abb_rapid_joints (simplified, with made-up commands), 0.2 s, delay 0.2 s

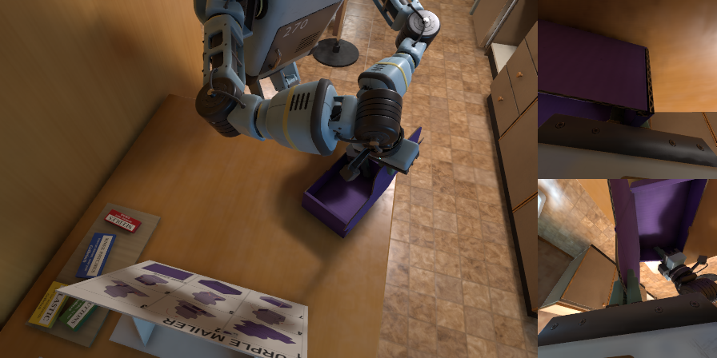R joints 99 40 -56 78 91 -90 -67, 612 -233 1013, 12 44 -89, -97 -13 -20, 2. L joints 98 -6 -104 74 49 -76 99, 518 -92 780, 45 5 -89, -12 99 0, 9. Torso joints 424. Base. Camera 752 -691 1544, -44 37 -82, 64 77 1
T_ROB_R: MoveAbsJ [99.2,40.5,-56.2,77.5,91.1,-89.6,-66.7], v10, fine, tool0;
T_ROB_R: g_MoveTo 2.4;
T_ROB_L: MoveAbsJ [98.0,-6.2,-104.1,74.3,49.2,-76.3,98.6], v10, fine, tool0;
T_ROB_L: g_MoveTo 9.3;
Set_torso [424.1];
Set_base [0.0,0.0,0.0];

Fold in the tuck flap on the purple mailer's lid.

T_ROB_R: MoveAbsJ [88.0,50.6,-51.3,96.2,82.3,-68.1,-68.8], v400, fine, tool0;
T_ROB_R: g_MoveTo 0.0;
T_ROB_L: MoveAbsJ [97.2,-6.5,-105.1,72.9,47.8,-75.2,99.0], v30, fine, tool0;
T_ROB_L: g_MoveTo 7.1;
Set_base [0.1,0.1,0.0];
